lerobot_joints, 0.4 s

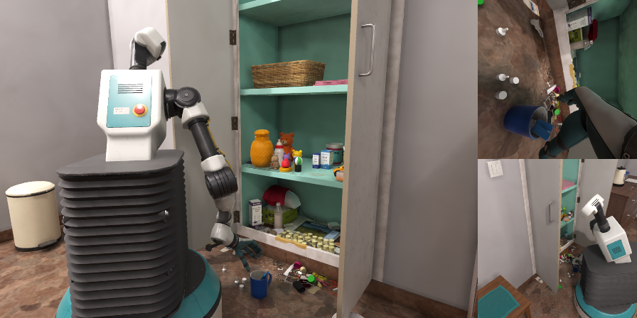R joints -7 20 85 130 46 -117, 193 -430 153, -26 -54 -80, 90 -45 0, 96, tips 15 -12 123, 21 101 126, 4 106 125, -12 107 121, -28 103 103. Torso joints 15. Camera -1030 -253 860, 98 -10 -19, -11 -99 -2
{"j1.pos": -7.1, "j2.pos": 19.5, "j3.pos": 84.7, "j4.pos": 130.2, "j5.pos": 46.3, "j6.pos": -117.0, "grip.pos": 100, "thumb_x.pos": 15.0, "thumb_y.pos": -12.4, "thumb_z.pos": 122.9, "index_x.pos": 21.3, "index_y.pos": 101.3, "index_z.pos": 125.6, "middle_x.pos": 4.2, "middle_y.pos": 105.9, "middle_z.pos": 125.3, "ring_x.pos": -12.3, "ring_y.pos": 106.8, "ring_z.pos": 121.3, "little_x.pos": -27.9, "little_y.pos": 102.9, "little_z.pos": 103.0, "t1.pos": 15.1}

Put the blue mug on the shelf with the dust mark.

{"j1.pos": -1.6, "j2.pos": 17.8, "j3.pos": 69.9, "j4.pos": 117.8, "j5.pos": 35.8, "j6.pos": -106.6, "grip.pos": 100, "thumb_x.pos": 14.9, "thumb_y.pos": -12.7, "thumb_z.pos": 123.2, "index_x.pos": 21.5, "index_y.pos": 105.5, "index_z.pos": 123.8, "middle_x.pos": 4.2, "middle_y.pos": 106.0, "middle_z.pos": 125.2, "ring_x.pos": -12.2, "ring_y.pos": 107.0, "ring_z.pos": 121.2, "little_x.pos": -28.3, "little_y.pos": 105.0, "little_z.pos": 102.5, "t1.pos": 15.0}
